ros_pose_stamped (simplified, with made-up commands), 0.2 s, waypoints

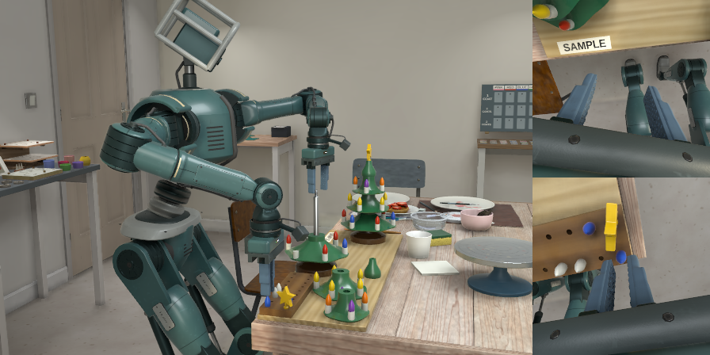R 381 -380 70, 0 0 -100, 1 -100 0, 16. L 356 173 184, 0 0 -100, -33 -94 0, 55. Base. Camera 787 -1558 535, -32 93 -18, 95 32 -2
right_pose: {position: {x: 0.3807, y: -0.3805, z: 0.0700}, orientation: {x: -1.000, y: -0.005, z: -0.002, w: 0.002}}
right_gripper: {position: 0.0156}
left_pose: {position: {x: 0.3558, y: 0.1734, z: 0.1844}, orientation: {x: 0.986, y: -0.168, z: -0.002, w: 0.001}}
left_gripper: {position: 0.0549}
base: {forward: 0.0000, left: 0.0000, turn_left: 0.000}

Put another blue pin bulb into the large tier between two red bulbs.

right_pose: {position: {x: 0.3807, y: -0.3805, z: 0.0610}, orientation: {x: -1.000, y: -0.006, z: -0.002, w: 0.002}}
left_pose: {position: {x: 0.3556, y: 0.1733, z: 0.1846}, orientation: {x: 0.986, y: -0.168, z: -0.002, w: 0.001}}
